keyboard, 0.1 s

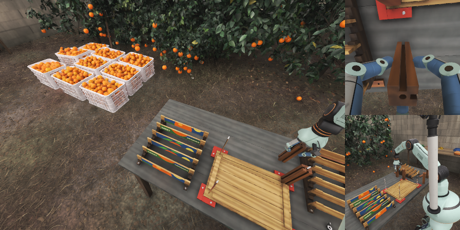R 596 593 324, 0 100 0, -48 0 87, 34, tips 0 -25 147, 23 14 146, -20 12 146. Base. Head 27 47. Camera 727, 0 73 68, 100 0 0

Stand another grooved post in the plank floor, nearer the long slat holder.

> a22 r14 w3 q6 x15
